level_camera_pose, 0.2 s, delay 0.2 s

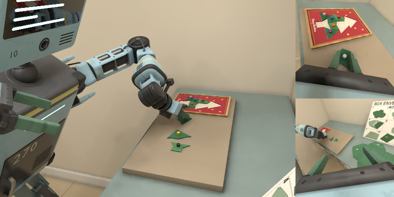R -215 225 484, 77 50 39, 43 3 -90, 110. L 116 478 967, 59 65 48, 63 0 -78, 28. Base. Camera 522, -2 38 92, 100 5 0
R446556371577550539543503410110 L529620492559565548563500422028 B500500500

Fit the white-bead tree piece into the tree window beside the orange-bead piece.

L530620492559565548563499422000
